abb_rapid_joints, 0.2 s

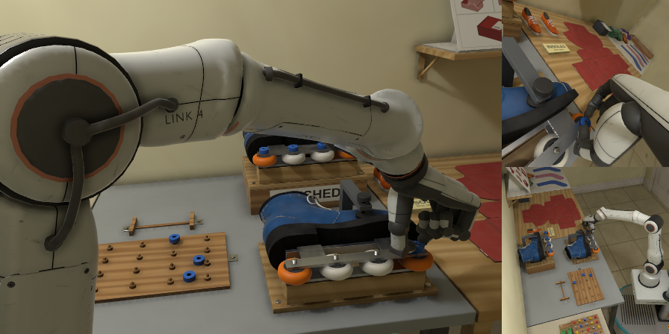R joints 38 7 103 -21 39 7, 548 -383 92, 0 -1 -100, 67 -74 1, 5, tips 24 48 154, 26 88 155, 9 61 93, -14 58 83, -30 58 75. Torso joints 318. Base. Camera -110 -239 516, 90 20 -38, 19 -98 -5
MoveAbsJ [37.9,7.2,102.6,-21.0,39.0,6.7], vmax, fine, tool0;
g_MoveTo 4.7;
Set_thumb [24.5,48.4,154.1];
Set_index [26.0,87.8,155.2];
Set_middle [8.9,61.1,93.3];
Set_ring [-13.8,58.1,83.0];
Set_little [-30.4,58.0,75.1];
Set_torso [318.0];
Set_base [0.0,0.0,0.0];

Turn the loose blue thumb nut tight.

MoveAbsJ [36.4,7.5,102.5,-28.1,40.6,16.9], vmax, fine, tool0;
g_MoveTo 0.0;
Set_thumb [26.9,66.9,145.2];
Set_index [28.5,71.9,147.4];
Set_middle [8.9,62.1,90.0];
Set_ring [-13.9,58.7,81.3];
Set_little [-30.4,58.9,72.6];
Set_base [-0.1,0.0,0.0];
